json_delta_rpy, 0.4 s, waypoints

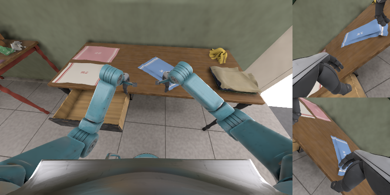R 525 -118 948, 0 0 -100, 100 1 0, 51, tips 15 14 124, 21 80 125, 4 80 125. L 513 116 947, 0 0 -100, -100 0 0, 52, tips 15 -13 125, 21 -80 125, 4 -81 125. Base. Head 0 55. Camera 125 -1 1401, 57 0 -82, 0 -100 0

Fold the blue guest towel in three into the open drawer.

{"right": {"position": {"x": -0.6, "y": 0.9, "z": 0.5}, "thumb": {"thumb_x": 0.4, "thumb_y": -0.3, "thumb_z": 0.0}, "index": {"index_x": 0.0, "index_y": -0.2, "index_z": 0.4}, "middle": {"middle_x": -0.1, "middle_y": -0.2, "middle_z": 0.0}}, "left": {"position": {"x": -0.5, "y": 0.9, "z": 0.3}, "grip": 0.55, "thumb": {"thumb_x": 0.1, "thumb_y": -0.1, "thumb_z": 0.0}, "middle": {"middle_x": -0.1, "middle_y": -0.5, "middle_z": 0.5}}, "base": {"forward": 15.0, "left": -77.0, "turn_left": 1.8}}
